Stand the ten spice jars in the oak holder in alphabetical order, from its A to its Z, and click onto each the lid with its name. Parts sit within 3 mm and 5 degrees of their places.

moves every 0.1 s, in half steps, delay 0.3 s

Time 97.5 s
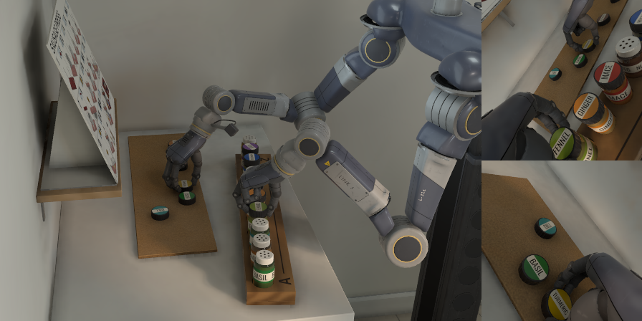C528 R468721631500600500419500442035t516521624i524571625m506572625r490541557l479541552e551693686 L513702572499600500592501460034t514479624i524431625m505430624r490457556l478459551e590705545

R506464502r500502499l500500499 L503494497t500501500i500499500m500499500
R515458511 L505492498t500502500i500497500m499498500
R526456520 L506484501t500502500i500496500m500496500
R535456526500502500500 L506472502t500507499i500492500m500492500r500501502l500501501
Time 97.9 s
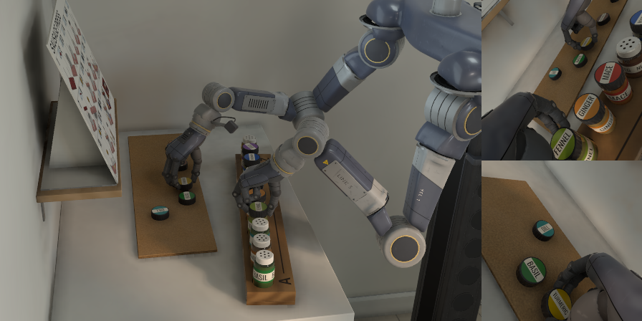C528 R468717631500600500419500442035t516521624i524571625m506572625r490542556l478542551e550692686 L513702572500600500592500460038t515482625i524429625m505429624r490457556l478459551e588705545

R541460531500504500500 L494466504t500509499i499490500m501489500r500501504l500502505
R545462537t502531490i498485496m499484494 L476466511t500506500m501493501l500501504
R550462541501504498500t503535488i498483495m499482494 L454476522500498500500t501502501r500501506l500501503
R554464542501506498500t503538485i498481494m499481492 L433492530l500500502
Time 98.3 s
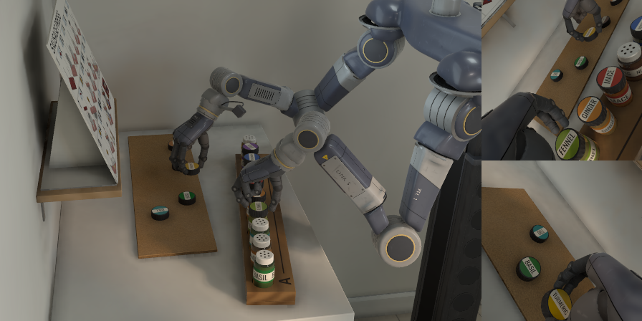C528 R474708636499600500418499443035t516521624i524571625m506572625r490543556l478542551e553693689 L513697572500600500592500460052t514488624i524421625m505421624r490458558l478460552e584703543

R555464545500506500500 L417508536499496502500t501499500r500501505e448470500
R557466546500506500500 L409518540501494503500t500499500r500500502l501500502
R557466546501506498500e527504518 L407528541502492501500r500500502
R555470543501506498500e524502519 L407536541502492501500l500500502
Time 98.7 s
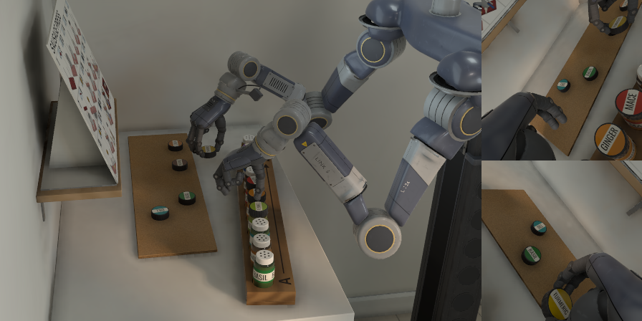C528 R486700645499600500415499447034t516522624i524570625m505572625r490543556l478542551e560695693 L499695579501600499592499462058t515490625i523417625m506418625r490459564l478461556e572696543

R554472542501506498500 L407540541499492502500l500500502
R551476539 L408542541498492504500
R544478534501502498500 L412544538500492504500
R538482529501502498500 L415544536501494503500
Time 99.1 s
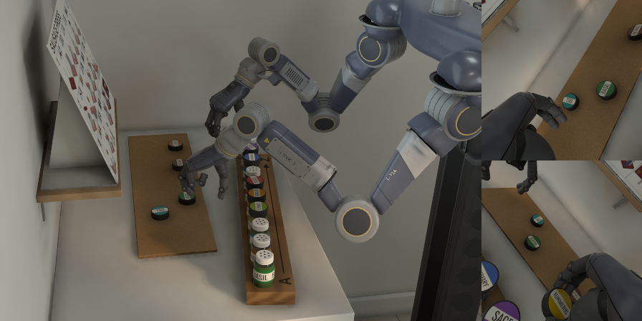C528 R497693655499600500413499451034t516522624i524570625m505571625r490543556l478542551e566697696 L478702588502600500594498467057t515489625i523417625m506418625r490459566l478461558e561689547

R529486523500502500500 L427538530501496503500
R520490515500502500500 L444530524
R514494508 L468518514
L488506503
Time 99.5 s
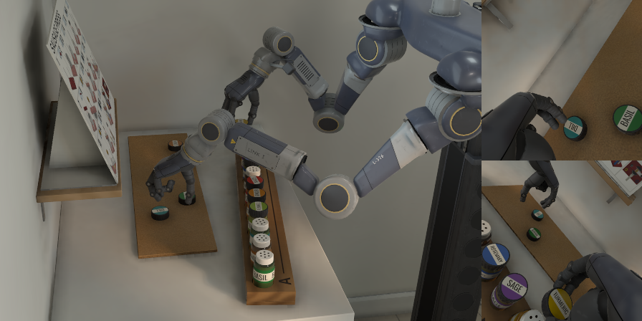C528 R505690662500600500412500452034t516522624i524570625m505571625r490543556l478542551e570698697 L460711596501600500596499471057t515489625i523417625m506418625r490459566l478461559e552680555

hold
L503500497
hold
hold
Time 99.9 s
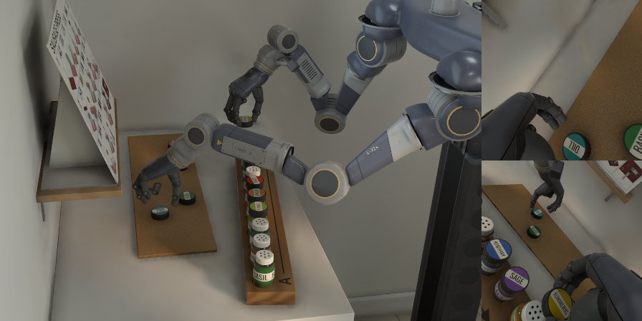C528 R507689663500600500412500453034t516522624i524570625m505571625r490543556l478542551e571698697 L455714598500600500596500472057t515489625i523417625m506418625r490459566l478461559e550677558

hold
R503498499
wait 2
R518512494 L501512498t500495500i500506501m501505500
R527528492 L500526496
R520534493 L502532496m500505500
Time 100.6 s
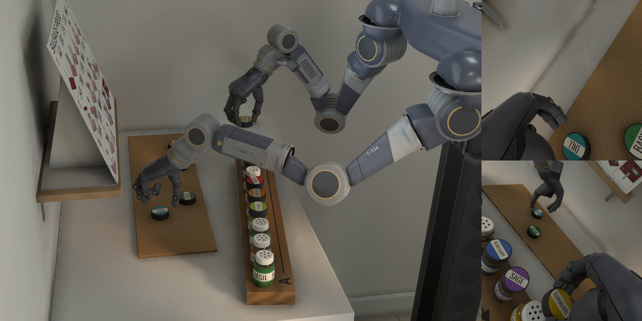C528 R507689663500600500412500453034t516522624i524570625m505571625r490543556l478542551e571698697 L455714598500600500596500472057t515489625i523417625m506418625r490459566l478461559e550677558

R509534495 L503528497t500496500i500506500m500505500
R503534497 L503520499t500496500i500506500m500505500
R503534499 L503510499t500496500i500506500m500505500
R502532501 Lt500496500i500507500m500505500
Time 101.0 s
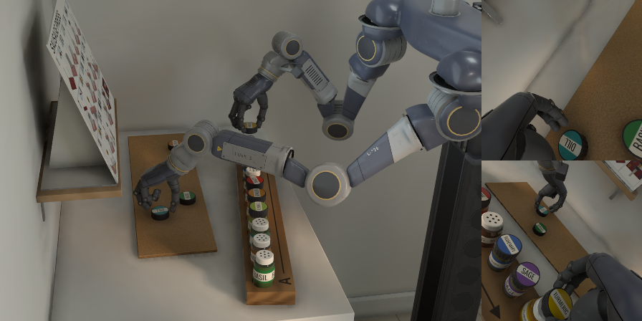C528 R510695662500600500412500453034t516522624i524570625m505571625r490543556l478542551e579703691 L455719598500600500596500472047t515485625i523423626m506423625r490459566l478461559e551679559

R503528499 Lt500501500i500501500m500505500
R503524499 Lt500493499i500505499m500503499
R503528499 Lt502476495i499512497m500509497r500500497l500500498
R502526501 Lt503461487i498518494m499515493
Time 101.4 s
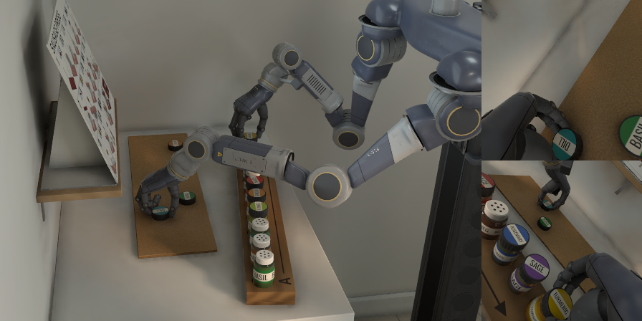C528 R510701662499600500412499453034t515521624i524570625m505571624r490543556l478542551e584706685 L455721598500600500596500472039t515483625i524429626m506429626r490459566l478461559e551679559

Lt504458484i497521493m499518492r500500497l501499497
Lt504459484i497523492m499520492r500500497
Rm501482495 Ll501499498
R502518501t503530491i498487497m501487497 L499496502r500500497l500500498
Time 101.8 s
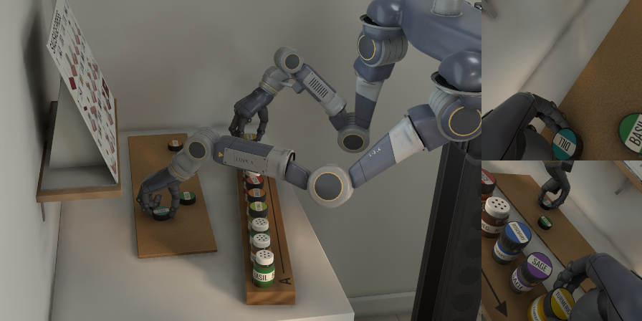C528 R510703662498600500412498453034t515521624i524569624m504571623r490543556l478542551e585707683 L455722598500600500596500472035t515480624i524430626m506430625r490459564l478461557e551679559

R502506501t501511498i499495499m500495499 L499484502r500500497l500500498
R502492501t500499500i500501500m499500500 L503470499
R502490501t500498500i500502500m500501500 L519458486r500499497l500499498
R504488500t500497500i500503500m500503500 L537454474
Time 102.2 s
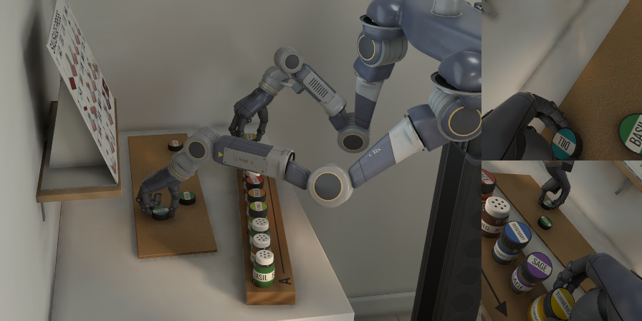C528 R510703662498600500412499453034t515521624i525570625m505571624r490543556l478542551e585707684 L455721598500600500596500472034t515479624i524430626m506430625r490459560l479460555e551679559

R507476499t500497500i500504500m500504500e483488525 L556454461500502500500
R501466498t500490500i499510501m501511501r500498503l501499504 L568454453r499499498l500499498
R482466501t500493500m501509501r500496505l500499503 L576456445501504498500
R460472502500498500500m502505501r500499505l501498506 L582460441501506498500e541530455
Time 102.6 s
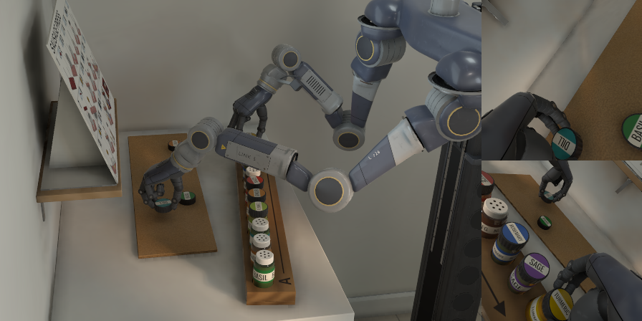C528 R510701662500600500412500453041t515517624i525573625m504574624r490543556l478542551e582705688 L460712594500600500596500472034t515479624i524430626m506430625r491459557l479459552e554683553

R439486500500496500500r500499503l500499503 L585462438501508498500
R425502496500494500500r500500502l500500503 L585462438499508497500
R415520496500494500500r500500502l500500502 L586464437499508497500
R409534494499492502500t500501500r500500502 L588466437501508498500
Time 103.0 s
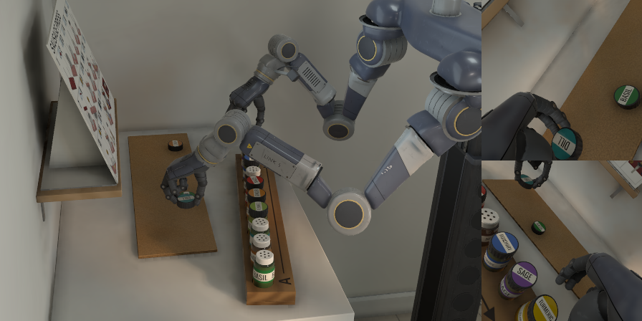C528 R504694662500600500412500452057t515510624i524582626m506583625r490541561l478540556e572699696 L476703582499600500595501469034t515479624i524430626m506430625r490458556l478458551e564690544

R406546490499490502500r500500502 L585468438501506498500
R408552491499490502500r500500502l501500501e459478500 L581470443499506497500
R416554493501494503500r500500502e461478499 L571474450499506497500
R427552493501496503500r500500502 L563478455
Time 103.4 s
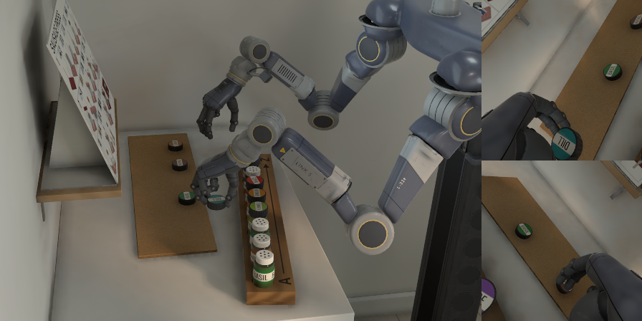C528 R485700661501600500415501447057t515510624i524582626m506583625r490541563l478540558e562694697 L494695568499600501593501463034t515479624i524430626m506430625r490458556l478458551e574696539

R447542492499496502500l500499501 L547484466500502500500
R463528495 L534490477
R484516497501498503500 L518494488501502498500
hold
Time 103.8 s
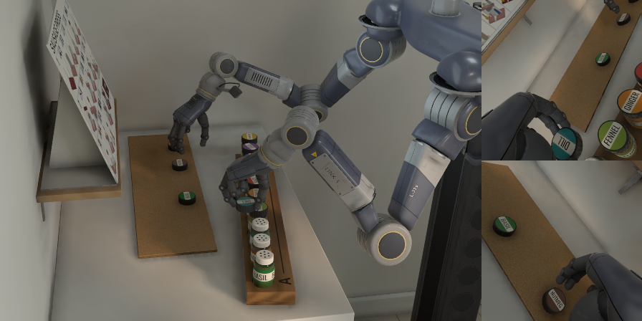C528 R467711660501600500418501443056t515511624i524582626m506583625r490540566l479540559e554690696 L509690558500600500592500461034t515479624i524430626m506430625r490458556l478458551e580698536

R502500501
hold
R502500501t500505500i500496499m500496500 L504502502
R499512502i500495499m500495500 L512514507
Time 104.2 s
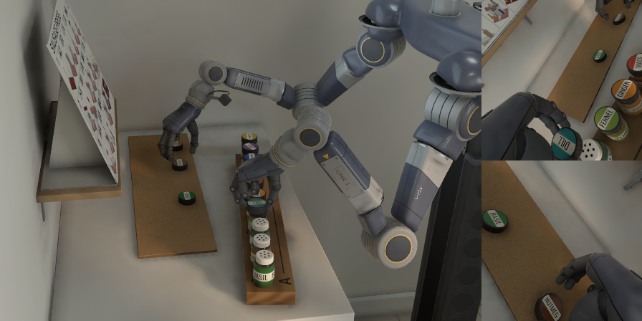C528 R463714660500600500419500442056t515511624i524582626m506583625r490540566l479539560e553689696 L511689556500600500592500460034t515479624i524430626m506430625r490458556l478458551e580698535

R496526505t500505500i500495500m500495500 L521528513
R498530504t500504500i500495500m500495500 L516534509
R502528501t500504500m500495500 L507534503
R503520499t500504500i500495500m500495500 L502534501
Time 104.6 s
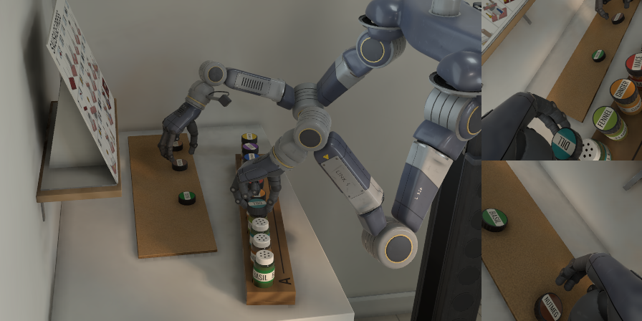C528 R463716660500600500419500442049t515515624i524578625m506579625r490540566l479539560e553690695 L513691557500600500592500460034t515479624i524430626m506430625r490458556l478458551e583700537

R503510499t500504500i500496500m500495500 L502534501
R502504501t500499500i500496500m500498500 L503532499
R502502501t501507499i499498500m500497499 L503530499
Rt502523495i499491498m500490497r500500497l501501498 L503526499
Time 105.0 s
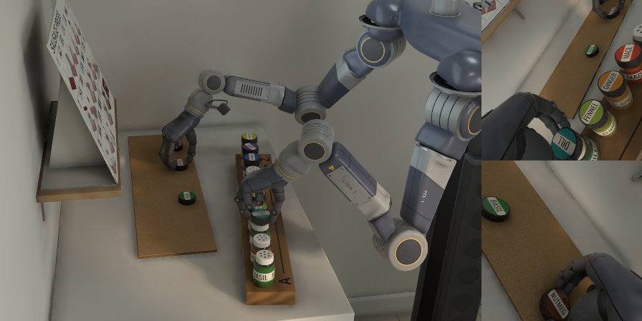C528 R462721660500600500419500442040t515518624i524573625m506573625r490540566l479539560e554691694 L514699558500600500592500460034t515479624i524430626m506430625r490458556l478458551e589704541

Rt504538488i498484496m500484494 L503528499
R499500497t504539486i498481495m499482493r500500497l501500497 L501528498
Rt504539485i497479494m499479492r500500497l500500497 L503526497500500496500
Rr500500497 L503524497
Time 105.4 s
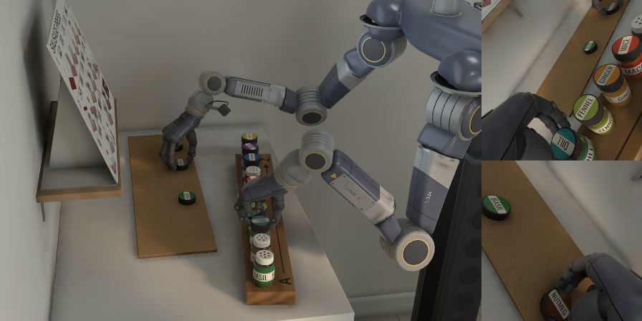C528 R463721661500600500419500442036t515521624i524572625m506572625r490540565l479539559e554691694 L514702558498600500592502460034t514480624i524431625m505430624r490458556l478458551e592705542

Rr500500497l500500498
Rr500500497l501501498
hold
Rt503539485r500501497l500501498
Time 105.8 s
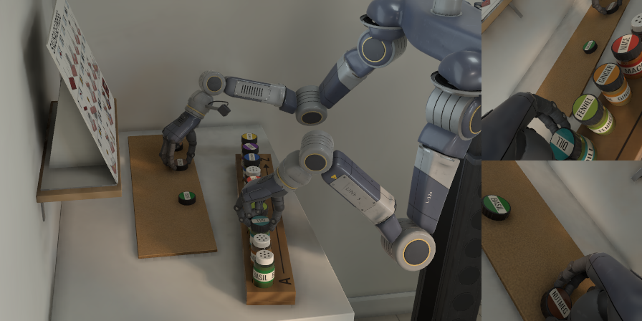C528 R463721661500600500419500442034t516522624i524571625m505571625r490540561l479539555e554691694 L514702558498600500592502460034t514481624i525432625m505431624r490458556l478458551e592705542

R499500497
hold
Rr499501499l500501499
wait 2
R501484498t502539485r500501499l500500499 L503508497t502478495i498511498m500510498
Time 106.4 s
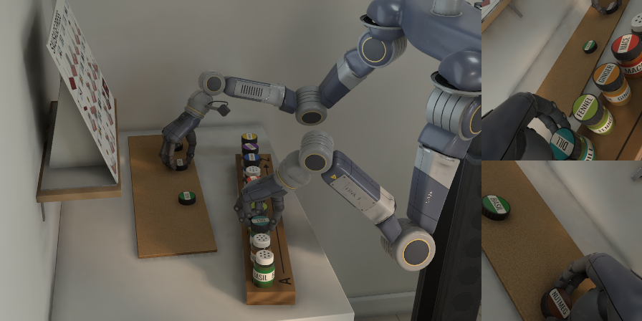C528 R462721661500600500419500442034t515522624i523571625m505571625r490542557l478541552e554691694 L514702558498600500592502460034t514481624i525432625m505431624r490458556l478458551e592705542

R502466494 L503496497t500501500i500501500m500501500
R517454481 L503494497t500502500i500499500m500499500
R538452466500502500500 L505490498t500502500i500498500m500498500
R558450455500504500500 L506478501t500502500i500496500m500496500
R569450445500504500500e514510497 L501466503t500506500i500491500m500492500r500501502l500501501
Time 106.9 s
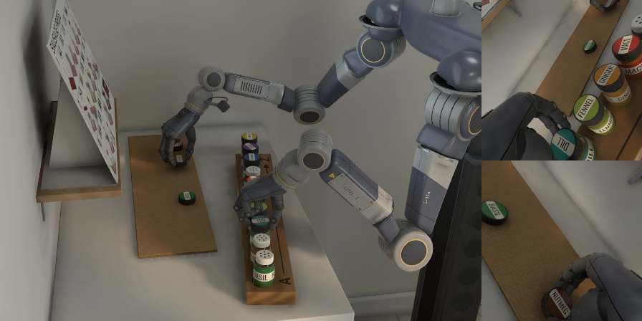C528 R463716659500600500419500442034t514522624i523571625m505571625r490542556l478541551e553691695 L514702558500600500592500460038t514484624i525431625m505430624r490458556l478458551e591705542

R572452437500504500500 L481460509t501508500i499489500m501488501r500502506l501503503
R574454434500506500500 L459460519t501505500i499491500m501492501r500501505l500501504
R576458430499508497500 L434468528t501501500l500501503
R577460431499508497500 L416480538m500499500r500500502l500501505
